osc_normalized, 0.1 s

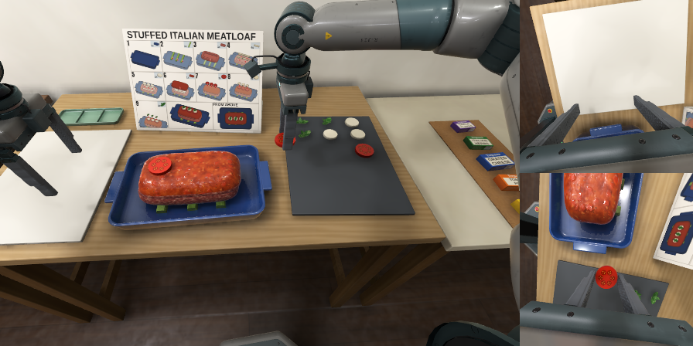R 603 -151 117, 0 -1 -100, 100 -8 0, 52. L 595 402 97, 0 0 -100, 100 -8 0, 128. Base. Head -9 49. Camera 133 -11 546, 64 -10 -76, -15 -99 0

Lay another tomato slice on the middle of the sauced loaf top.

[-0.030, 0.152, 0.014, 0.000, 0.000, 0.000, 0.19, 0.000, 0.000, 0.000, 0.000, 0.000, 0.000, -1.00, 0.000, 0.000, 0.000, 0.000, 0.000]
